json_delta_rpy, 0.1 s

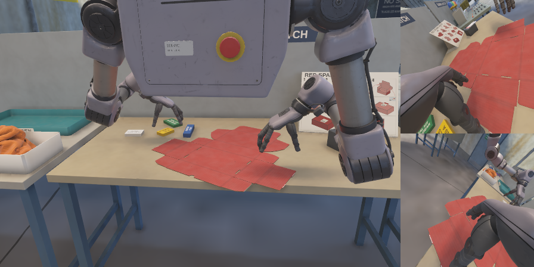R 330 -164 115, 0 0 -100, -10 99 0, 96, tips 15 -12 123, 26 105 124, 5 106 125, -16 106 122, -40 102 103. L 538 301 115, 0 0 -100, -44 90 0, 96, tips 15 12 123, 26 -105 124, 5 -106 125, -16 -106 122, -40 -102 103. Base. Camera -573 -111 520, 90 22 -37, 22 -98 -4

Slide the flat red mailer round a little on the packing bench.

{"right": {"position": {"x": -0.1, "y": 0.0, "z": -2.2}}, "left": {"position": {"x": 0.0, "y": -0.1, "z": -1.7}}}
